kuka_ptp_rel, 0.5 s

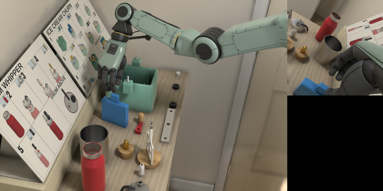R joints 12 51 47 37 -101 -92, 734 -16 188, 0 0 -100, 6 100 0, 28, tips 19 33 148, 31 79 150, 8 79 150, -14 49 80. Torso joints 787. Camera 185 1074 1068, 29 -74 -60, -92 -40 4

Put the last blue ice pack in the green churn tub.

PTP_REL {A1 -0.02, A2 0.21, A3 -6.96, A4 -0.60, A5 5.39, A6 -4.11}
GRIP(18.1)
SET_thumb({thumb_x 0.4, thumb_y 5.2, thumb_z 0.0})
SET_index({index_x 0.0, index_y -5.1, index_z 0.0})
SET_middle({middle_x 0.0, middle_y -5.3, middle_z 0.1})
